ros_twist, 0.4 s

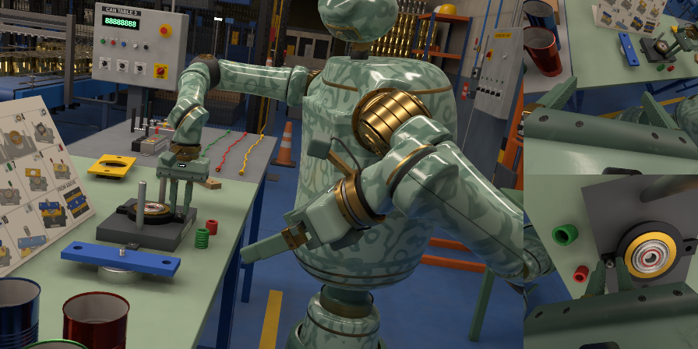R 412 -62 62, 0 0 -100, 98 -21 0, 19. L 309 462 215, 59 -55 -59, -60 -79 14, 110. Base. Camera 466 1118 470, -19 -95 -25, -98 16 13

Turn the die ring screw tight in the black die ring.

right_twist: {linear: {x: 0.000, y: 0.000, z: -0.011}, angular: {x: 0.02, y: 0.00, z: 0.77}}
right_gripper: {position: 0.019}
left_twist: {linear: {x: 0.000, y: 0.000, z: 0.000}, angular: {x: 0.00, y: 0.00, z: 0.00}}
left_gripper: {position: 0.110}
cmd_vel: {linear: {x: 0.000, y: 0.000}, angular: {z: 0.000}}
